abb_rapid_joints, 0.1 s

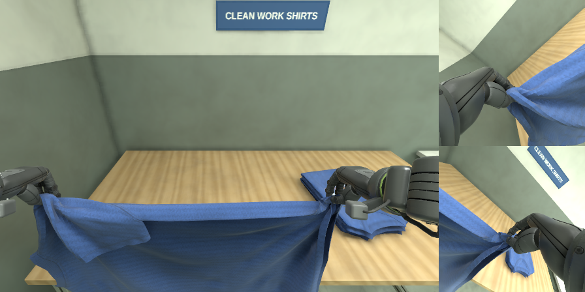R joints 143 71 -125 141 -118 69 -106, 450 -231 359, 26 0 -96, 96 0 26, 0, tips 16 44 100, 19 55 107, 3 44 102, -10 44 102, -24 45 92. L joints 145 92 -124 133 67 -68 45, 452 334 357, 26 0 -97, -97 0 -26, 0, tips 13 -37 104, 19 -44 106, 3 -41 105, -10 -39 102, -23 -39 92. Torso joints 754. Base. Head 0 29. Camera 144 0 652, 88 0 -48, 0 -100 0
T_ROB_R: MoveAbsJ [143.0,71.5,-125.1,140.7,-117.9,68.7,-105.5], vmax, fine, tool0;
T_ROB_R: g_MoveTo 0.0;
T_ROB_R: Set_thumb [15.9,44.0,100.0];
T_ROB_R: Set_index [19.4,54.5,106.5];
T_ROB_R: Set_middle [2.7,44.5,102.2];
T_ROB_R: Set_ring [-10.3,43.6,102.1];
T_ROB_R: Set_little [-23.6,45.2,92.1];
T_ROB_L: MoveAbsJ [144.7,92.4,-123.8,133.4,67.4,-67.8,45.5], vmax, fine, tool0;
T_ROB_L: g_MoveTo 0.0;
T_ROB_L: Set_thumb [12.8,-37.4,103.6];
T_ROB_L: Set_index [19.5,-44.3,106.2];
T_ROB_L: Set_middle [2.9,-41.2,105.3];
T_ROB_L: Set_ring [-10.4,-38.6,102.5];
T_ROB_L: Set_little [-22.8,-39.3,91.8];
Set_torso [754.5];
Set_base [0.0,0.0,0.0];
Set_head [0.1,28.6];

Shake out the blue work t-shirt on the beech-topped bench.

T_ROB_R: MoveAbsJ [143.6,71.2,-125.7,140.6,-117.7,68.5,-105.5], vmax, fine, tool0;
T_ROB_R: Set_thumb [18.9,70.3,80.0];
T_ROB_R: Set_index [15.8,24.6,92.4];
T_ROB_R: Set_middle [3.5,39.8,99.6];
T_ROB_R: Set_ring [-10.3,44.0,102.1];
T_ROB_L: MoveAbsJ [141.2,92.2,-120.0,133.3,67.8,-67.8,45.4], vmax, fine, tool0;
T_ROB_L: g_MoveTo 0.4;
T_ROB_L: Set_thumb [19.8,-75.5,75.9];
T_ROB_L: Set_index [13.9,-16.1,90.1];
T_ROB_L: Set_middle [4.4,-28.7,97.8];
T_ROB_L: Set_ring [-10.4,-39.1,102.4];
Set_torso [731.7];
Set_base [-0.2,0.0,0.0];
Set_head [0.1,28.7];
